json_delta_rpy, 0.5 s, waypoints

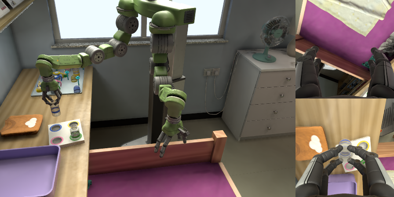R 635 -92 172, -1 -1 -100, -91 41 0, 9, tips 19 -11 146, 18 14 146, -18 14 146, -18 -12 146. L 253 569 194, 0 0 -100, 99 13 0, 126, tips 18 74 147, 18 -74 147, -18 -74 147, -18 74 147. Base. Camera 788 1202 977, -45 -71 -54, -86 52 3

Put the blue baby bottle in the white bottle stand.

{"right": {"position": {"x": 25.0, "y": 57.1, "z": -39.0}, "rotation": {"roll": 0.2, "pitch": -0.4, "yaw": 1.3}, "grip": 0.00, "thumb": {"thumb_x": -0.4, "thumb_y": 11.3, "thumb_z": -5.0}, "index": {"index_x": 2.0, "index_y": -14.0, "index_z": -6.0}, "middle": {"middle_x": 2.0, "middle_y": -15.0, "middle_z": -6.0}, "ring": {"ring_x": 2.0, "ring_y": 14.0, "ring_z": -6.0}}, "left": {"position": {"x": 0.2, "y": 0.2, "z": -0.2}}}
